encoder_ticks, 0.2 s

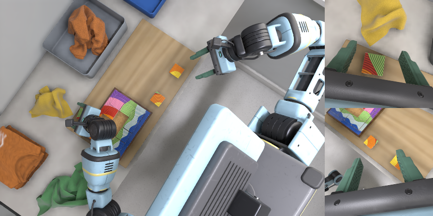R joints 153 87 -94 133 -69 63 -2, 426 -272 246, 45 54 -71, 77 -64 0, 60. L joints 107 20 -74 85 -152 85 72, 716 125 96, 73 17 -66, 23 -97 0, 76. Torso joints 318. Base. Camera 417 -47 993, 3 -6 -100, -82 -58 1
3791,3040,974,3559,1259,2765,2030,60,3271,2280,1211,3010,320,3011,2871,76,318,0,0,2048

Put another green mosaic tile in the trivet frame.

3790,3041,974,3560,1258,2765,2029,60,3257,2281,1189,3002,310,2987,2889,60,318,0,0,2048
